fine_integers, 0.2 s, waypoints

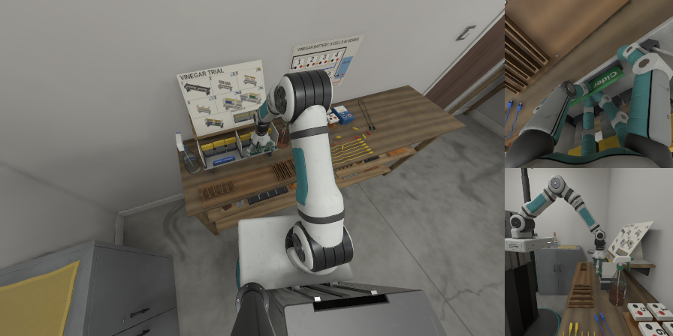R 618 85 110, 5 2 -100, 97 23 5, 4, tips 0 -9 147, 72 -23 147, 6 9 147, -7 9 147, -72 -24 147. Base. Head -5 58. Camera 12 181 892, 52 -5 -85, -9 -100 0
61845,8501,11029,19275,24428,659,444,0,-850,14670,7171,-2336,14672,641,873,14724,-694,895,14727,-7166,-2366,14680,0,0,0,-881,10159

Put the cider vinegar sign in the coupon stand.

61865,8501,11049,19277,24426,662,434,0,-1250,14670,7144,-2333,14665,841,1073,14724,-894,1095,14727,-7069,-2262,14666,-46,-89,-1,-874,10157
